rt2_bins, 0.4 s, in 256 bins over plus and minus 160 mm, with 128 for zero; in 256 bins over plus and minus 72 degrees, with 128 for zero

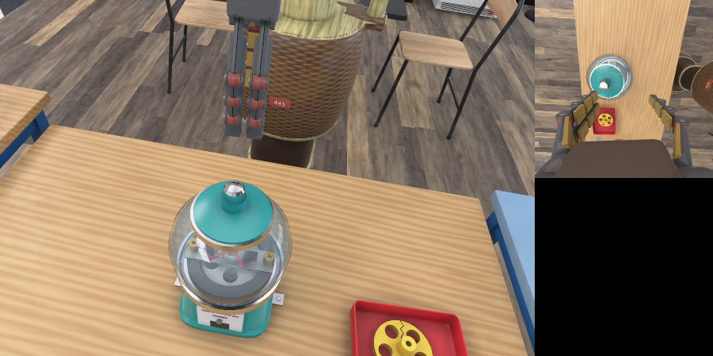R 655 31 1132, 1 0 -100, -98 -20 -1, 100. Base. Camera 1051 134 1422, -68 -11 -73, -26 96 9

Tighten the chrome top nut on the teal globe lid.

1 128 128 128 128 128 128 62 128 128 128
